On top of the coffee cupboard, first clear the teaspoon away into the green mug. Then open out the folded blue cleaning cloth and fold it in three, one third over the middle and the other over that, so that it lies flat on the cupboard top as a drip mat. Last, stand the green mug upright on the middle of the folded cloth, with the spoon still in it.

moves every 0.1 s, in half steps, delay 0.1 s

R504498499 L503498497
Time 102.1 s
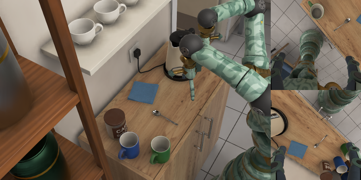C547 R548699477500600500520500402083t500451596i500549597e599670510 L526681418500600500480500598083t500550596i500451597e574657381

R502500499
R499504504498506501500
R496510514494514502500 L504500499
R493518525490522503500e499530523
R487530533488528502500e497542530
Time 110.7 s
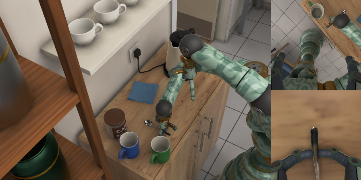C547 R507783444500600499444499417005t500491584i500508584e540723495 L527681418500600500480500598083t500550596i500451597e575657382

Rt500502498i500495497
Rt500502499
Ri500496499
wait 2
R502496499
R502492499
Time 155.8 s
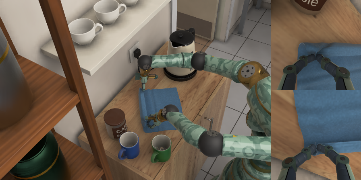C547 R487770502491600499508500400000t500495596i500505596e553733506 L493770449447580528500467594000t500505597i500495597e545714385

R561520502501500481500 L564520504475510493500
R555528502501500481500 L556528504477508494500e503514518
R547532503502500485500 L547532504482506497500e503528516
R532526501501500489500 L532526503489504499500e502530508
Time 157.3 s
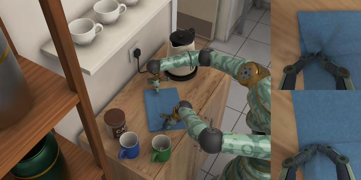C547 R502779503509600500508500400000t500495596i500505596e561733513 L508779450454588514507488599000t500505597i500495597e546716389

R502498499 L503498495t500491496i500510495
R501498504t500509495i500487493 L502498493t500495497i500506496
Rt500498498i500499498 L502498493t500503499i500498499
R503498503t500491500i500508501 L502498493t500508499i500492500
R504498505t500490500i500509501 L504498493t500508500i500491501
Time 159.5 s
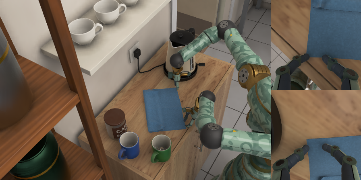C547 R525777507500600500510500401018t500485596i500514597e580706524 L532776451453588495489500599017t500514596i500486597e547720393

R501516498 L501518498
R502508499
L501504498
Rt500503499i500495499
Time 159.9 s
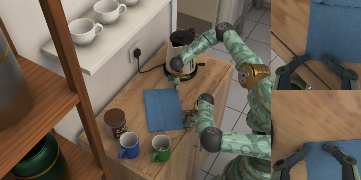C547 R525779506500600500510500401018t500485596i500514596e579708524 L531779451453588495489500599017t500514596i500486597e548722393

Rt500508498i500488496
Rt500513495i500481492
hold
Rt500504499i500492497
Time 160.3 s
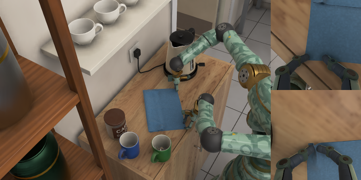C547 R525780506500600500510500401000t500494593i500505594e579708524 L531779451453588495489500599017t500514596i500486596e548722393

Rt500502500i500494499 Lt500497501i500503501
Rt500506498i500489495 L502502499t500496500i500504500
Rt500508497i500487494 L501504502t500495500i500505500
Rt500509496i500486493 L501504502t500494500i500505500
L501504502t500495500i500505500
L501504502t500495500i500505500
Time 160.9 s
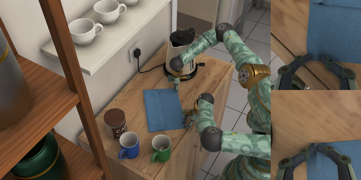C547 R525780507500600500510500401000t500495594i500505594e579708524 L531779452453588495489500599010t500511597i500490597e548722394

R501500498 L501504502t500494500i500505500e503516503
Ri500485492 L501504502i500505500e503520503
L501504502t500495500i500505500e504516505
Lt500494500i500506500e503512503
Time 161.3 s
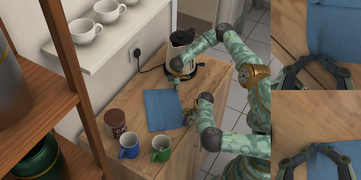C547 R525780506500600500510500401000t500495594i500505594e579709524 L531779453453588495489500599001t500506597i500494597e548725395

Lt500499499
Lt500494497i500509496
Lt500487494i500517491
Lt500482490i500522485
hold
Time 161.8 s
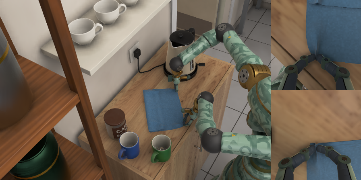C547 R525780506500600500510500401000t500495594i500505594e579709524 L531779454453588495489500599000t500505597i500495598e549725395

R499490496 L496496495
R496478493 L492484494
R493470492t500509496 L492472494t500485492i500521488
R493468492 L494468493t500489495i500515493
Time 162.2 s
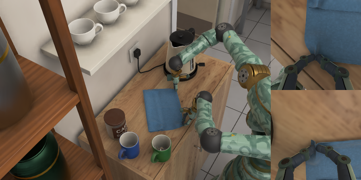C547 R524776505500600500510500401000t500494594i500505594e579708524 L529776453453588495489500599000t500505597i500495597e548723394

R496478495 L496478495t500490496i500512494
Ri500485492
Li500513494
R501498498
Rt500510495i500484491 L501498498
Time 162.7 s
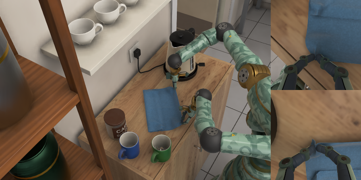C547 R523774505500600500510500401000t500494595i500505595e579708524 L529774453453588495489500599000t500505597i500494598e548722393

hold
hold
R489486499501500498500 L489486497510500497500
R473474500500500494500 L474474495519502494500
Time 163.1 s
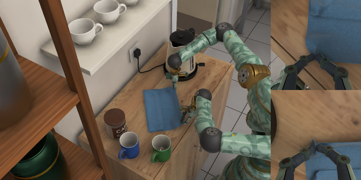C547 R522772505501600500510500401000t500495595i500505595e578709524 L527773452454589497489497599000t500505598i500494598e547722391

R455468497503500489500 L456466492529504491500
R443464496507502488500 L443464492538506487500
R434472495512502484500 L432472489542508481500
R429486492516502483500 L427486487544512480500
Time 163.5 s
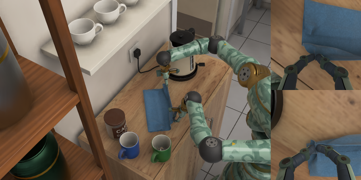C547 R509766504511599505510504401000t500495595i500505595e566727517 L515766451464590523492473596000t500505598i500495598e545722380

R432504489514502483500e406530432 L429504488538512482500
R436518490512502486500e417508433 L436518490529510485500
R442528495513500488500 L443530492521508485500
R450534494511500488500 L448534493517508488500
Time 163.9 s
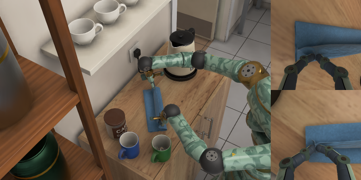C547 R495770503522596514509513401000t500494595i500505595e548732502 L500770449478586546494452587000t500505598i500495598e547729378

R458530494510502491500 L457528494512508492500
R469522495507502494500 L469522495508506493500
R487510498503500497500 L486512496505504496500
R501502498502500499500
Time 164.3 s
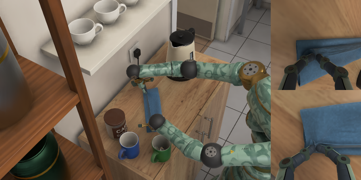C547 R487775502528594519510517402000t500494595i500505595e540731491 L493775449484583553494446584000t500505598i500495598e548732384

R506498498
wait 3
L506498498
R508498498
hold
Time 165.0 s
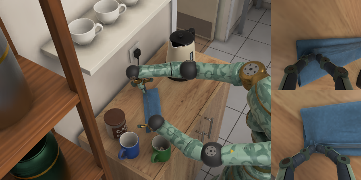C547 R487775502528594519510517402000t500494595i500505595e539731490 L493775449484583553495446584000t500505598i500495598e548732385

L505496496
hold
hold
hold
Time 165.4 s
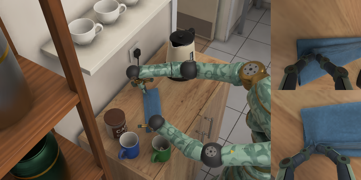C547 R488775502528594519510517402000t500494595i500505595e539731491 L493775449484583553495446584000t500505598i500495598e548732385

R503496497501500502500t500509496i500486493 Lt500492496i500511495
R501496498t500502499i500495498 L502496499501498502500t500499498i500503497
R501496498499500504500t500494501i500505501 L499496498501498504500t500507499i500494499
R501496498t500491502i500509502 L501496498499498504500t500509499i500491499
R501496498499498504500t500491501i500511502 L501496498499498504500t500509500i500491500
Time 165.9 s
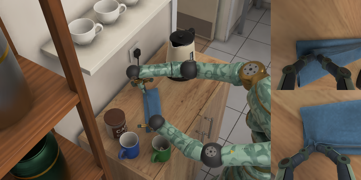C547 R487775502525595519509517402007t500490596i500508596e540731491 L492775449482583553495446584008t500510597i500491597e548732384

R499494496499498504500t500496500i500507501 L499494498499496504500t500505500i500495500
R495486497495498512500t500499500i500503500 L495486497495494510500t500501500
R491478497491498517500 L491478497491490517500
R489474497489498520500 L489476497489488520500
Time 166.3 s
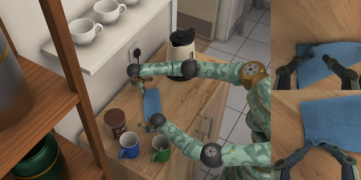C547 R485773501519597517510515402018t500485596i500514597e540731492 L491773449475583550495448585017t500515597i500486597e548731384

R489476497491498519500 L487478498489488520500
R493484498493498512500 L493484498493492512500
hold
R504496499501500502500
